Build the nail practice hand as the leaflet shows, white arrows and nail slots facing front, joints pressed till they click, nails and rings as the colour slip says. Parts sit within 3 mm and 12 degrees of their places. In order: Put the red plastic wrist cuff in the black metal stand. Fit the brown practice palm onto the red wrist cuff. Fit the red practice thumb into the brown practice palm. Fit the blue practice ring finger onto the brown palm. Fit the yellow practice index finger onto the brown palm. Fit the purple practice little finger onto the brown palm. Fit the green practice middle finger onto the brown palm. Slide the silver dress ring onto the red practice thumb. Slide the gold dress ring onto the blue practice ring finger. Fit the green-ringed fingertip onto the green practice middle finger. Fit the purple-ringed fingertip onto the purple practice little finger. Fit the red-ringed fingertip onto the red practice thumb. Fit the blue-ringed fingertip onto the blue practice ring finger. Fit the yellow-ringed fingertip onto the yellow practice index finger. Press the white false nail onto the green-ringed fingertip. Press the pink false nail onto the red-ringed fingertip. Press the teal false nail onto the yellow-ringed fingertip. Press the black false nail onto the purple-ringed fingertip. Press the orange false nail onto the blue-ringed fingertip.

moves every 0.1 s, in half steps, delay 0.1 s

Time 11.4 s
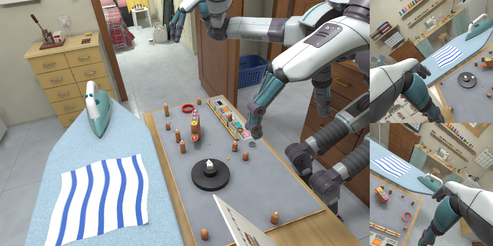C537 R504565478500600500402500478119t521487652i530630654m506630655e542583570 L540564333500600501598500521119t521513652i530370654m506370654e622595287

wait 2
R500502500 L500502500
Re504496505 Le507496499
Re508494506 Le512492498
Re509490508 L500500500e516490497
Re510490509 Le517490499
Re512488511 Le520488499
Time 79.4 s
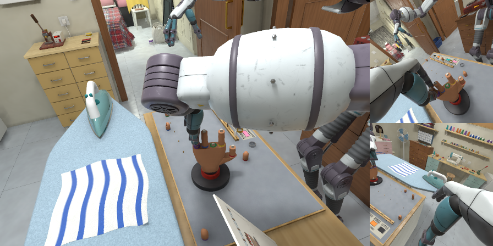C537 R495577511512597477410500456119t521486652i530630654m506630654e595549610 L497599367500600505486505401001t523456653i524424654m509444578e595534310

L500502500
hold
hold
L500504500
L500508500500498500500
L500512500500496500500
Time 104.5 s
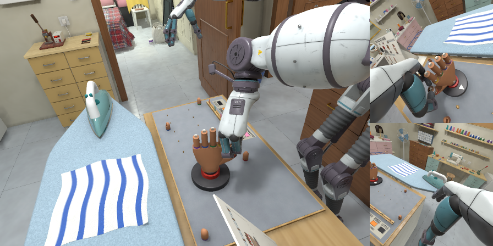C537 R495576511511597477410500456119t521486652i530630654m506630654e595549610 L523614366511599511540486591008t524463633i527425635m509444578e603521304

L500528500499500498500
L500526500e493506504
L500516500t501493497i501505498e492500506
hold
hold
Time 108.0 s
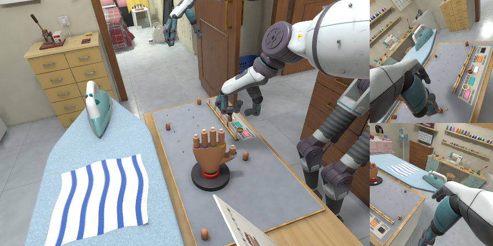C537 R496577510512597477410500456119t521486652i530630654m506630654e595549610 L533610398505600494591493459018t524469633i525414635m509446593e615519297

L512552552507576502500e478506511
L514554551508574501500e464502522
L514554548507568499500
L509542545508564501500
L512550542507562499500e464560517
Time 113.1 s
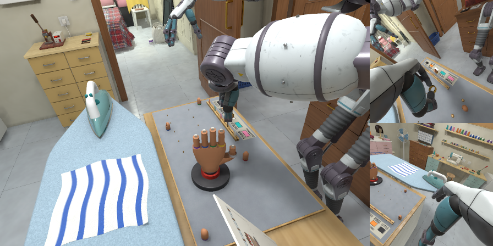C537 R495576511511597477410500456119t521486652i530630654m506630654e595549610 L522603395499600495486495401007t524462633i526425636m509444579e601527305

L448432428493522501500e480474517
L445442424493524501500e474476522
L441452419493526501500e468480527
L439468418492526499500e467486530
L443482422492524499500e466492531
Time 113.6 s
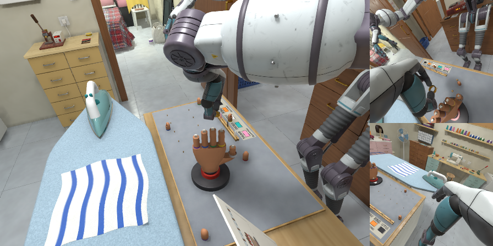C537 R495577511511597477410500456119t521486652i530630654m506630654e595549610 L507589375496600491465491407007t524462633i526425636m509444579e596522310

L462508445493516501500
L481528471496508501500
L495528491
L497510497
hold
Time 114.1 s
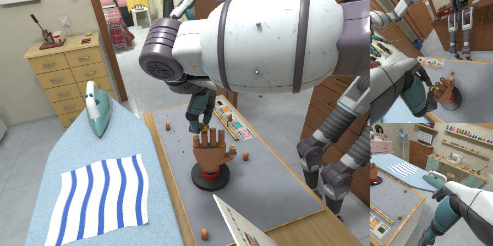C537 R495576510511597477410500456119t521486652i530630654m506630654e595549610 L502592368495599489458488410007t524462633i526425636m509444579e592524313

hold
L498500501506500498500
L498498501515500496500
L499498498520500493500
L499498498520500493500
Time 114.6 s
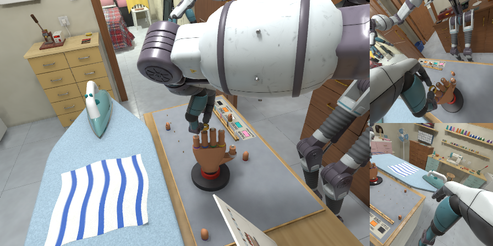C537 R495577511512597477410500456119t521486652i530630654m506630654e595549610 L502592368498600497458496409007t524462633i526425636m509444579e592527313

L497500500519500495500
L497502503517500496500e497516503
L498502501512500498500
hold
hold
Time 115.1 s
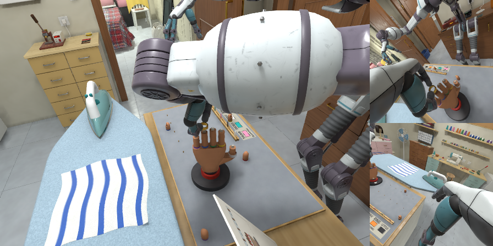C537 R495577511512597477410500456119t521486652i530630654m506630654e595549610 L502592369501600509458509410007t524462633i526425636m509444579e592530313

hold
L500500500500500497500t502492497m500500499
L500504497502500496500
L499508498
L499512498
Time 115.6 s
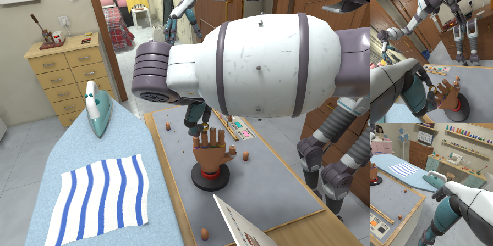C537 R495577511512597477410500456119t521486652i530630654m506630654e595549610 L502593369503599510458510410007t524462633i526425636m509444578e591531313

L500512500
L502514499
L500512500
L500512500
L500508500
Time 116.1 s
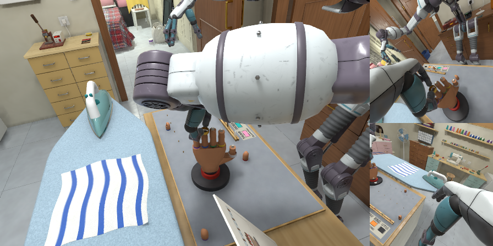C537 R495576511511597477410500456119t521486652i530630654m506630654e595549610 L502596369503599510458510410007t524462633i526425636m509444578e591533313

hold
hold
hold
L500512500498504501500
L498526501496506501500e492502506
L500534503496508501500e491504508
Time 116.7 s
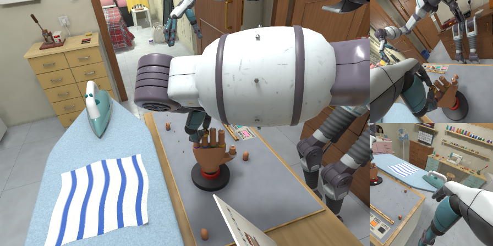C537 R496576511511597477410500456119t521486652i530630654m506630654e595549610 L502599369502600509456509411007t524462633i526425636m509444578e590534314

L501532502496508501500e492506506
L500532500495508504500e492508506
L500532500495508504500
L500520500
L500508500
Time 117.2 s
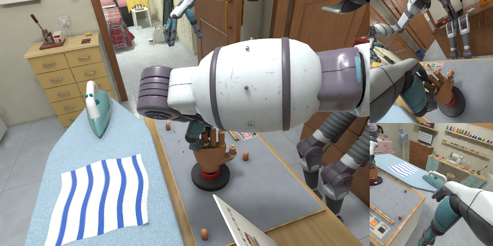C537 R496576511511597477410500456119t521486652i530630654m506630654e595549610 L502606369501600505450505413007t524462633i526425636m509444578e589535315

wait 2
Lt501494498i501506497
Lt500498499i500502499
Lt500501500i500499500
hold
Lt500502500i500499500
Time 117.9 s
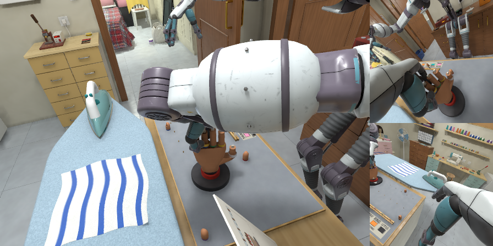C537 R495577511512597477410500456119t521486652i530630654m506630654e595549610 L502606369500600505450505413007t525462633i526424636m509444578e589535315

Li500498500
Lt500504500i500497500
Lt500507500i499492499m500501504
Lm500500507
Lt499503500m500500507
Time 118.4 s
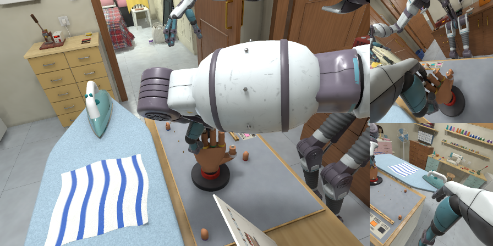C537 R495577511512597477410500456119t521486652i530630654m506630654e595549610 L502607369500600505450505413017t525469633i526417635m509445582e589535315

L500496500t500499500m500500505
L500478500m500500504
L500456500t500499500m500500505
L500432500m500501506e503466497
L500420500e502460499
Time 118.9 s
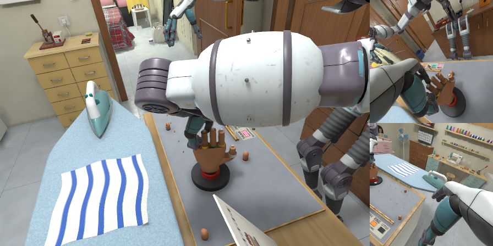C537 R495577510512597477410500456119t521486652i530630654m506630654e595549610 L502599369500600505450505413017t524468633i525416635m509445591e589532315

L500424500m500500502e502464499
L501446502e500478500
L500470500
hold
hold
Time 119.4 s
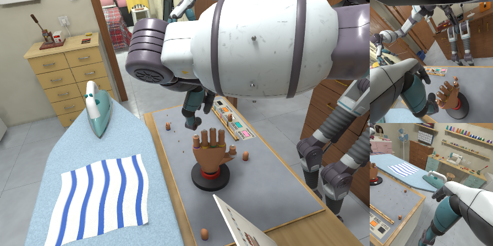C537 R495577511512597477410500456119t521486652i530630654m506630654e595549610 L502586369500600505450505413017t524468633i525416635m509446593e590526314

hold
Li500500501
Lt500503505i499495507
Lt500515515i497481516
Lt501529519i496466517
Lt498537513i498467510
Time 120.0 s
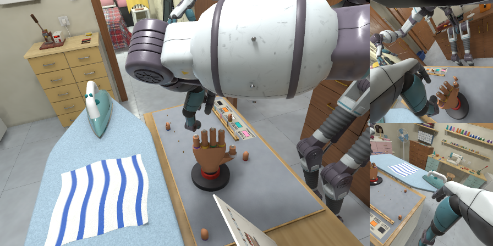C537 R495576511511597477410500456119t521486652i530630654m506630654e595549610 L502586369501600505450505413043t525483648i522394652m509446593e590526314

Lt499529504i500476501
Lt497515499
Lt498507499i500496499
hold
hold
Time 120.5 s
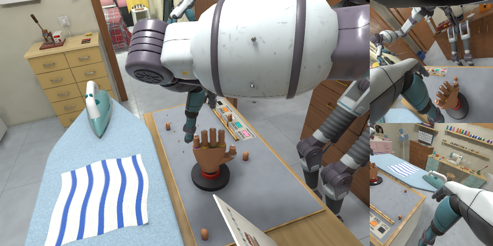C537 R495577511512597477410500456119t521486652i530630654m506630654e595549610 L502586369501600505450505413085t521514652i522370653m509446593e590526314

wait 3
L500494518t500491502i500503501
L499492543t500487502i500507502
L500502575t500485501i500509501e481496518
L500520597t500488500i500510501e472502526
L501532608499500498500t500490500i500509500e470508530
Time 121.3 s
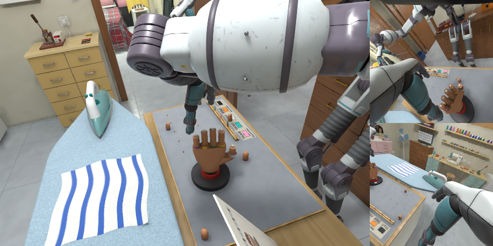C537 R496576510512597477410500456119t521486652i530630654m506630654e595549610 L502586379501600505450505413066t522499653i522379655m509446593e587526318

L500538609t500490500i500510500e466516534
L500538609t500489500i500510500e467514535
L500538609t500489500i500511500e465516539
L501538608t500490500i500511500e465518542
L501540608t500491500i500511500e463520546
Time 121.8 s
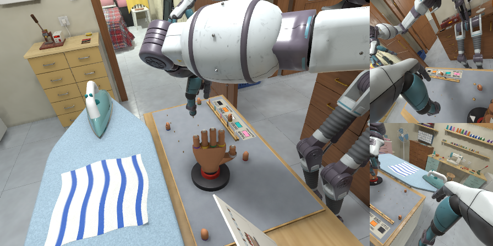C537 R495576510512597477410500456119t521486652i530630654m506630654e595549610 L503596407502600504450504413042t521483653i522396655m509446593e577530328

L501542608500500500500t500492500i500511500e463520549
L500542609t500492500i500510500e462520555
L500540609t500493500i501510500e462520558
L500538609t500499499i500503499m500500499e465520561
L501542608t500502500i500501500m499500500e464524563
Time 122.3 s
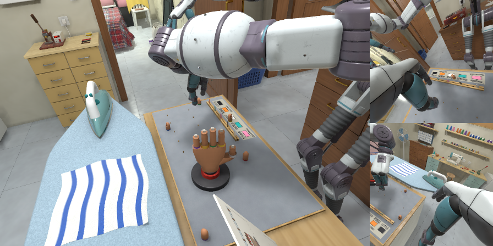C537 R495576511512597477410500456119t521486652i530630654m506630654e595549610 L503606435502600503450504413022t521471653i522412655m509446593e568535343

L499540608t500499500i500502500e465522568
L499540608498500501500t500498500i500502500e466524575
L501540608t501493499i501507499m500500497e470524574
L502542605t500498500i500502500m501500500e471524578
L501546595t500498500i500502500e478528570
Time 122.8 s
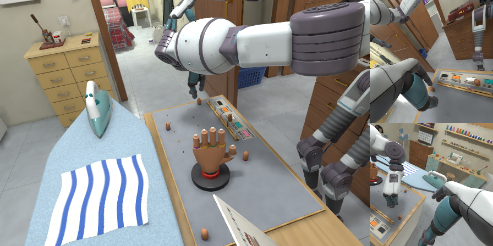C537 R495577511512597477410500456119t521486652i530630654m506630654e595549610 L504617463502600502450503413017t522469653i523416654m508446591e559541363

L498546564t499502501i499498501m500500502e487528550
L500548528t500501500e495528525
L498528504501498502500i500499500
L502510499
hold
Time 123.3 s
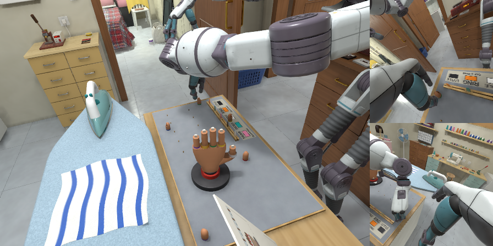C537 R495577511512597477410500456119t521486652i530630654m506630654e595549610 L504626474502600502451503413019t522469653i523414655m508446593e557546370

hold
L501512502
L501524502500502500500
L500532500
L499530498
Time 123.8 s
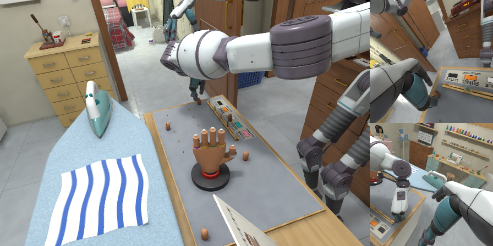C537 R495577511512597477410500456119t521486652i530630654m506630654e595549610 L505630474502600503450503414019t522470653i523415655m508446593e557549371

L500528500
L501526502e501510504
L500516500
hold
hold
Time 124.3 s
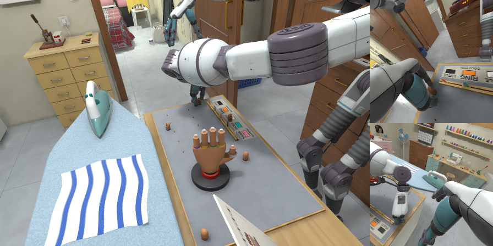C537 R495577511511597477410500456119t521486652i530630654m506630654e595549610 L504635474502600503450503414019t522470653i523415655m508446593e558551372

Lt500499500i500501500
Lt500496500i500504500
hold
Lt499496500i500504500
Lt500497500i501504500
Lt500497500i501504500
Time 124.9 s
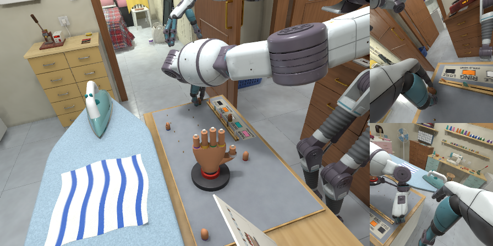C537 R495577511512597477410500456119t521486652i530630654m506630654e595549610 L504635474502600503450503414012t521465653i523419655m508446593e558551372

Lt500497500i500504500
Lt500497500i500504500
Lt500496500i500504500
Li501504500
Lt500499500i500502500
Lt500493498i501507498m500500499
